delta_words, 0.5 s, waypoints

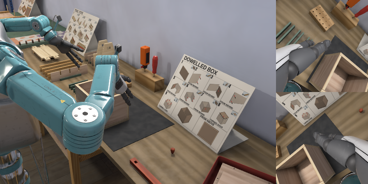R -101 480 951, -44 38 81, 64 76 0, 47, tips 69 88 86, 34 143 97, 6 156 99. L -301 481 1224, 64 37 -67, -21 -76 -61, 48, tips 69 -88 87, 34 -146 93, 5 -157 98. Base. Camera 739, 1 48 88, 100 -1 0

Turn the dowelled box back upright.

done
